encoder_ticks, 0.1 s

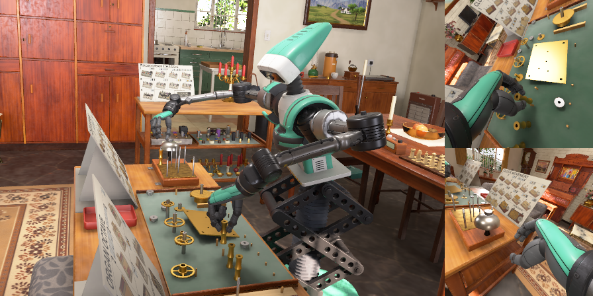R joints 104 70 -99 79 153 -55 -55, 591 -296 97, -6 52 -85, 71 62 33, 36, tips 15 21 124, 24 72 125, 7 72 126, -10 41 66, -21 40 59. L joints 64 108 -62 88 137 -59 -67, 425 563 90, 0 0 -100, -82 58 0, 10, tips 15 -33 125, 24 -58 126, 7 -56 126, -10 -40 59, -21 -40 53. Torso joints 132. Base. Camera 594 1579 595, -14 -95 -27, -99 12 8
3227,2850,927,2942,3794,1422,1419,36,15,21,124,24,72,125,7,72,126,-10,41,66,-21,40,59,2778,3276,1340,3050,3607,1382,1287,10,15,-33,125,24,-58,126,7,-56,126,-10,-40,59,-21,-40,53,132,0,0,2048

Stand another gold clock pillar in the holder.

3227,2849,927,2941,3794,1422,1419,36,15,21,124,24,72,125,7,72,126,-10,41,66,-22,40,59,2773,3291,1384,3124,3573,1397,1371,0,15,-43,122,23,-53,124,5,-51,123,-10,-41,58,-21,-41,52,132,0,0,2048
